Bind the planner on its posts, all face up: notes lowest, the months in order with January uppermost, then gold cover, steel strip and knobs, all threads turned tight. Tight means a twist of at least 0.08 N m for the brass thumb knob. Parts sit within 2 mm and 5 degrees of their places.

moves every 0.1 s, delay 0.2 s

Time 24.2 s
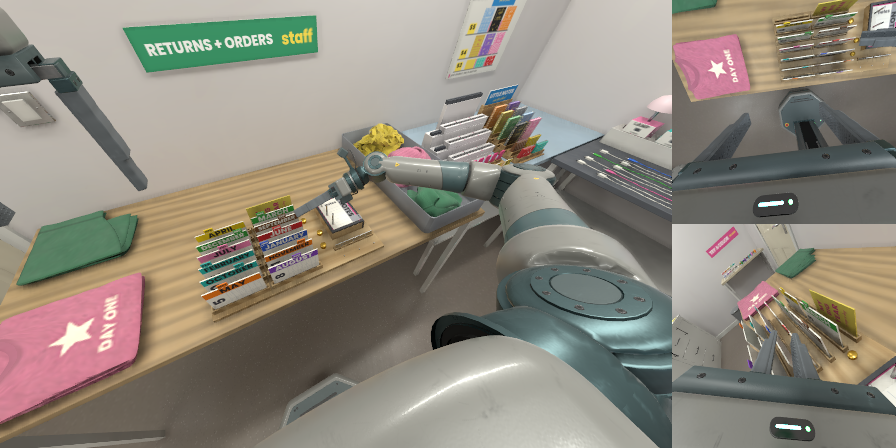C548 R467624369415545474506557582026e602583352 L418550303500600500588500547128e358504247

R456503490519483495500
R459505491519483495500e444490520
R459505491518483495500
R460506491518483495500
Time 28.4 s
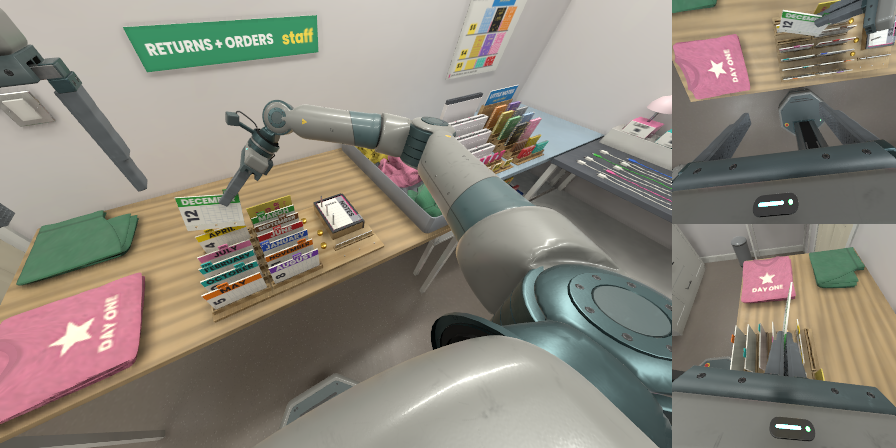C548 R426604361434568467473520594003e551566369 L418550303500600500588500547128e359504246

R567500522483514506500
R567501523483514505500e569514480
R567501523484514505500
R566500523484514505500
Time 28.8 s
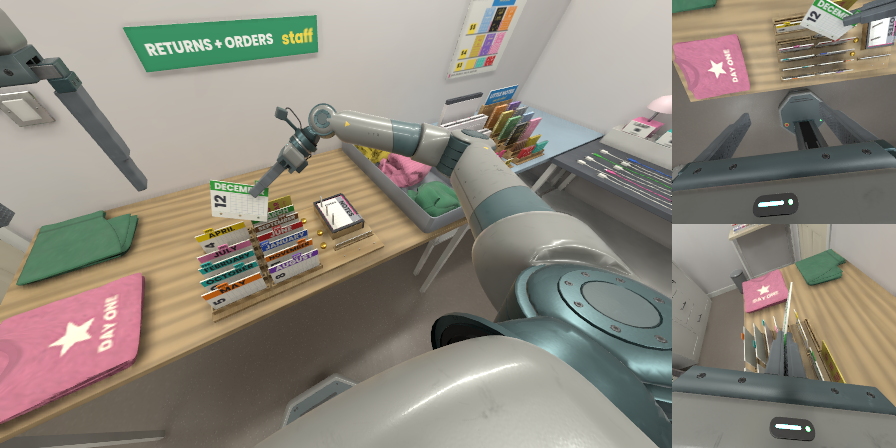C548 R448603369424556468489538592003e579573364 L418550303500600500588500547128e358504246

R566500523484514505500
R566500523484514505500
R562502522484514505500
R556505521483514505500
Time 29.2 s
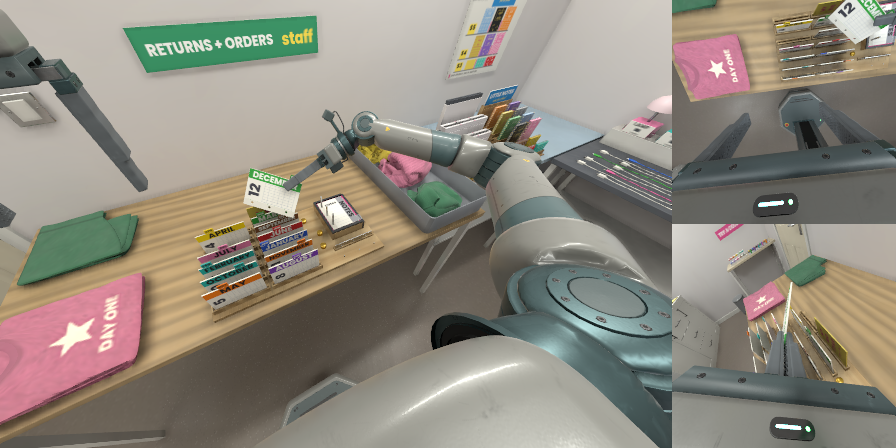C548 R466604376417547471499552585003e595575357 L418550303500600500588500547128e358504246

R545509517482515505500
R535513514482515505500
R527517511482516505500
R523518510482516505500
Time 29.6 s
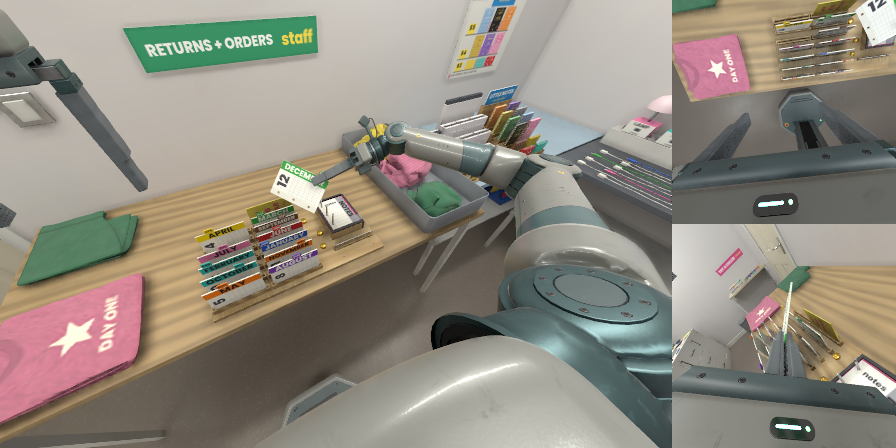C548 R484606383410537477509568573003e610577348 L418550303500600500588500547128e358504246

R523519510482516505500
R523519510482516505500
R523519510482516506500
R523519510482517506500
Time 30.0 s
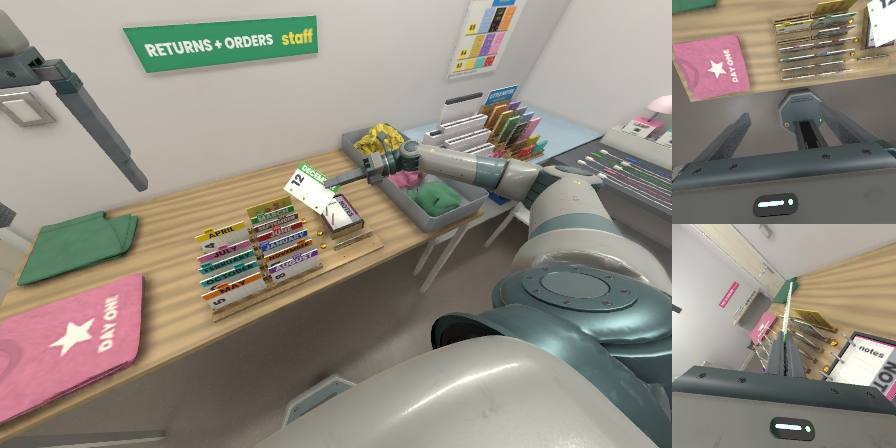C548 R492612387405528486516582556003e618579342 L418550303500600500588500547128e358504247

R523519511482517506500
R523519511482516505500e513503486
R524519511482516505500
R524520511482516505500
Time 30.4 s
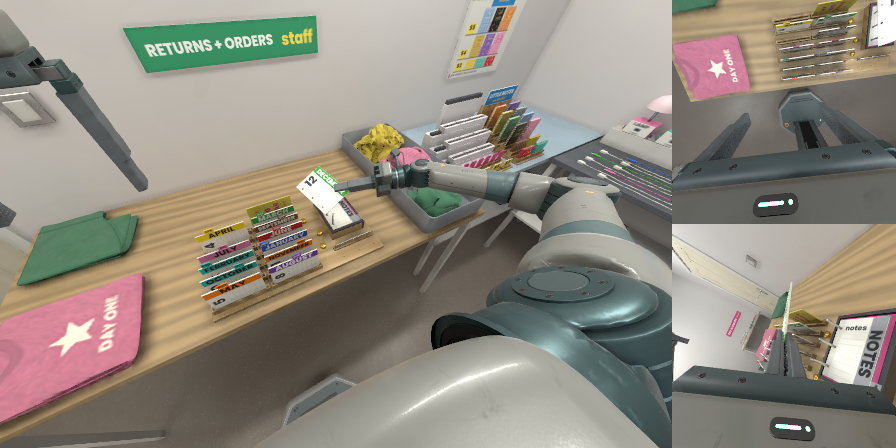C548 R499618391402521499519592534003e624581335 L418550303500600500588500547128e358504247

R523521510483515505500
R521521509484514505500
R515520506488511503500
R509520503493507502500
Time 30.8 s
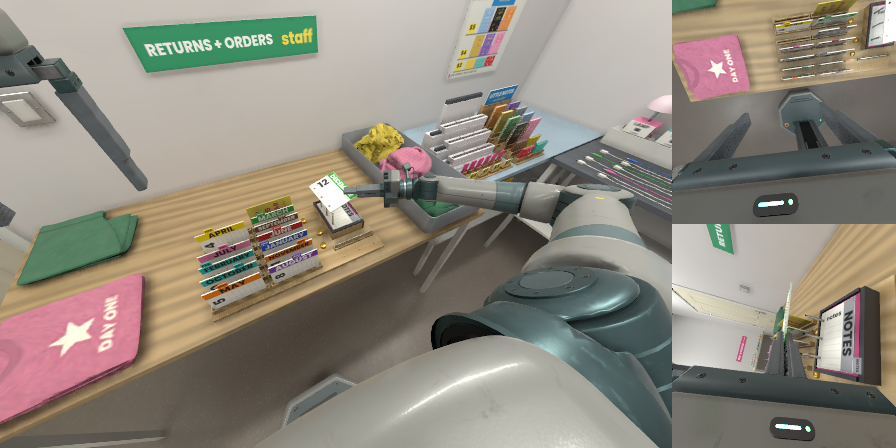C548 R507625395402516513518598512003e628582331 L418550303500600500588500547128e358504247

R504517501
R501513500
R500508499
R499503499500500500500
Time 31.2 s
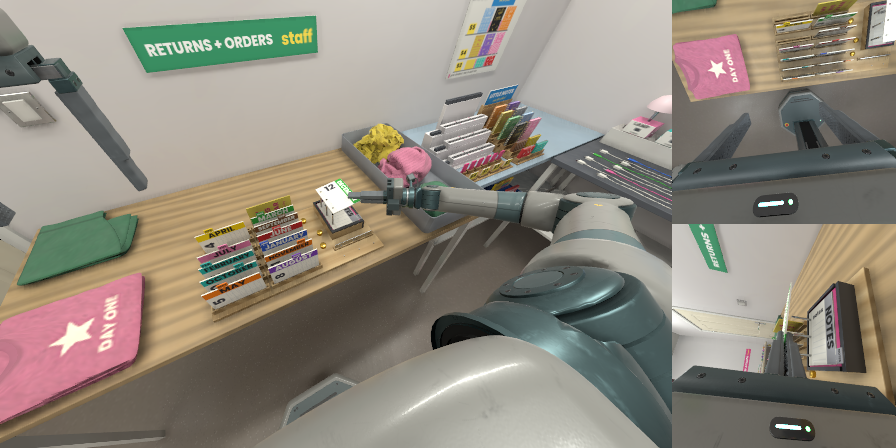C548 R510632396403515519516599502003e629585328 L418550303500600500588500547128e358504247

R499500498
hold
hold
hold
hold
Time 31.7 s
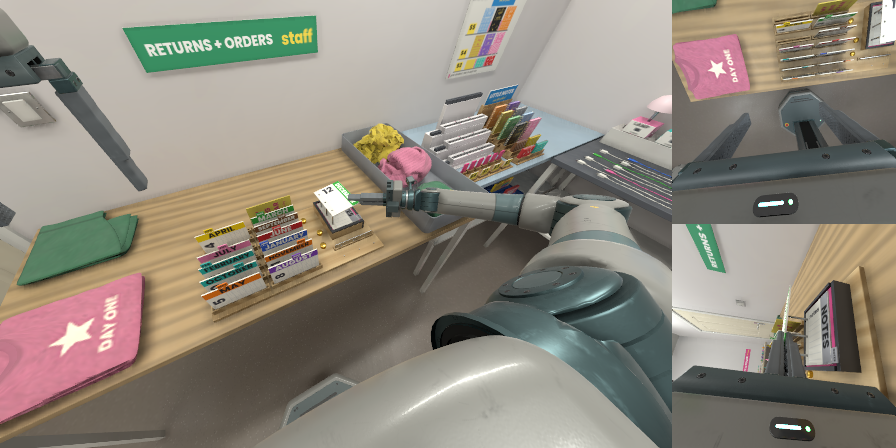C548 R510633397403516519516599502002e629586328 L418550303500600500588500547128e358504247

R499498498
R498498498
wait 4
R501498499
R501499499500501500500
R502499499501502500500
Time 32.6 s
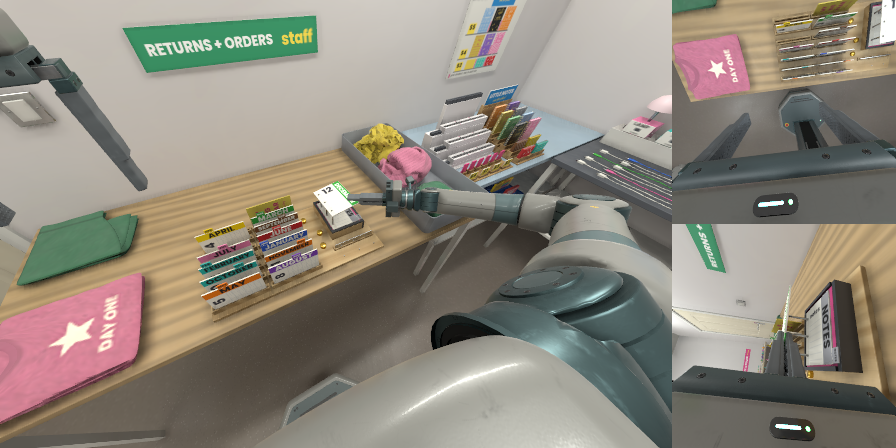C548 R510633396403516519516599502002e629587328 L418550303500600500588500547128e358504247

R503499499
R503499499501502500500
R503501499500502500500
R502505499500502500500
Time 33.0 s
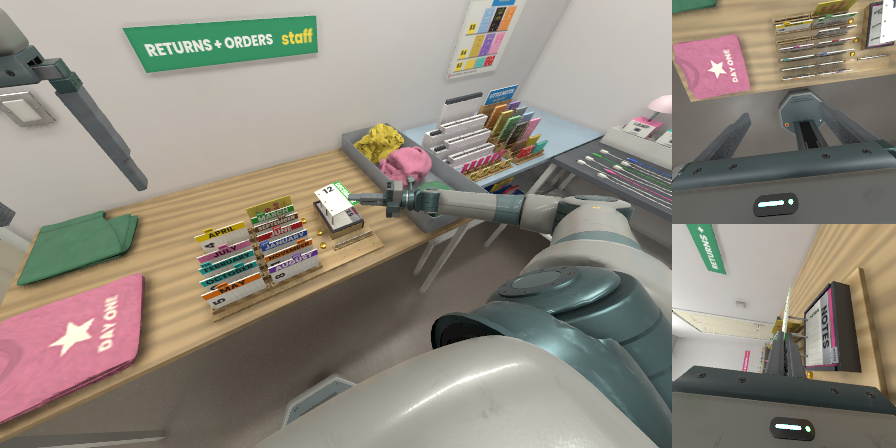C548 R510633397403515521516599502002e629586327 L418550303500600500588500547128e358504247

R501510499
R501513498
R500512498
R500508498
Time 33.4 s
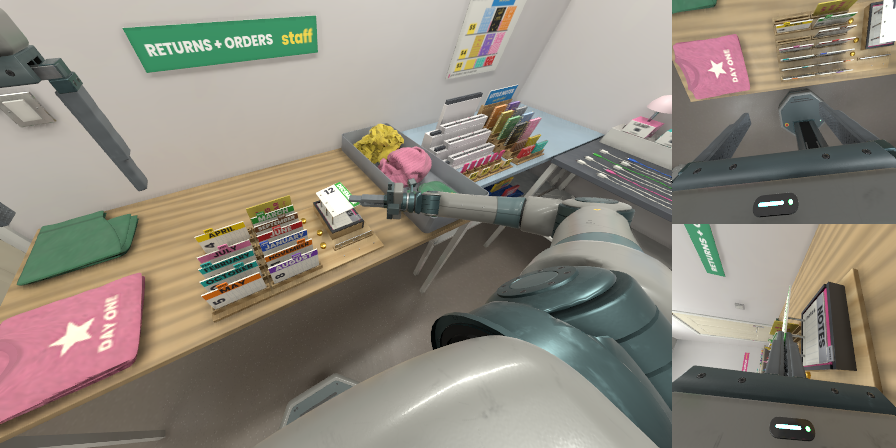C548 R511635397404516522516599502002e629587327 L418550303500600500588500547128e358504247

hold
R500501498
hold
hold
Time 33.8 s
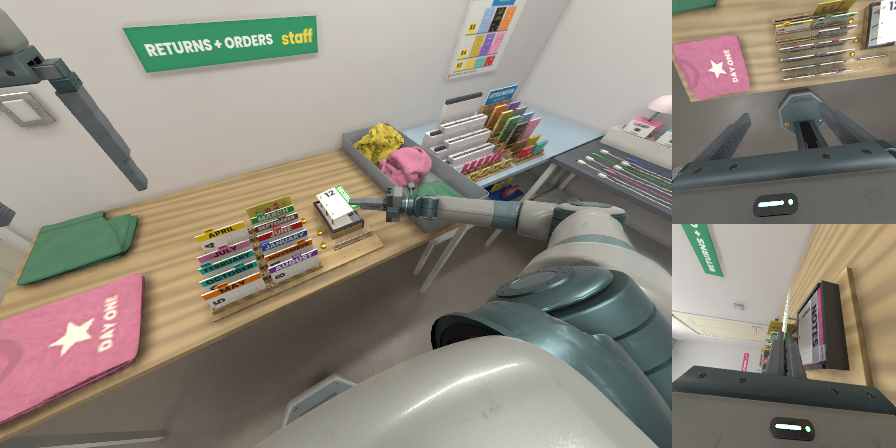C548 R511638397404515523516599502002e629590326 L418550303500600500588500547128e358504247

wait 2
R500506498501500498500
R499514498502500496500
R499520498503500495500
R499521498503499495510
R499515499
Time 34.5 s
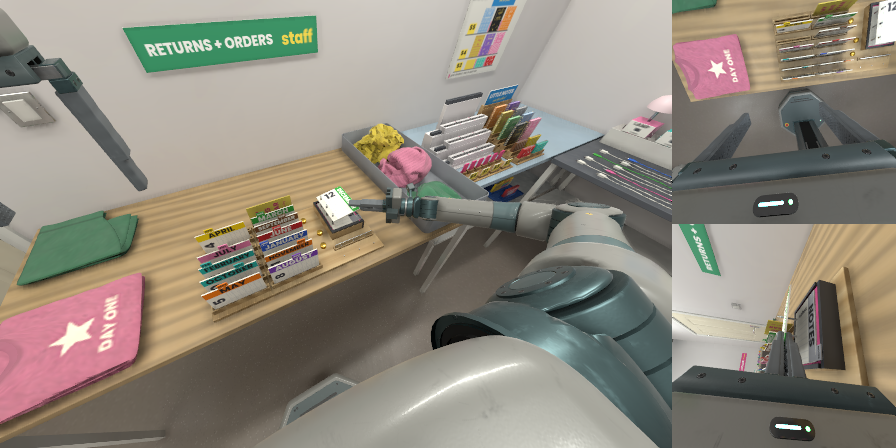C548 R511641397404517523518598503002e628590326 L418550303500600500588500547128e358504247

hold
R500502499
R501500498
R504498492
